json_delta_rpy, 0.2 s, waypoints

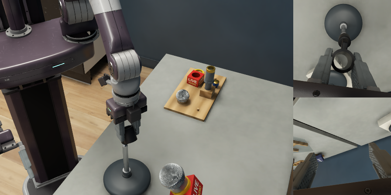R 511 -176 229, 72 4 -69, -5 100 0, 94. L 513 146 245, 0 -1 -100, -7 100 -1, 36. Base. Camera 1093 -115 921, -66 36 -66, 48 87 0

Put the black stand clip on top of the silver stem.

{"right": {"position": {"x": -0.8, "y": 0.4, "z": 0.4}}, "left": {"position": {"x": -0.1, "y": -0.1, "z": -8.7}, "rotation": {"roll": -0.2, "pitch": -0.2, "yaw": 0.0}, "grip": 0.08}}
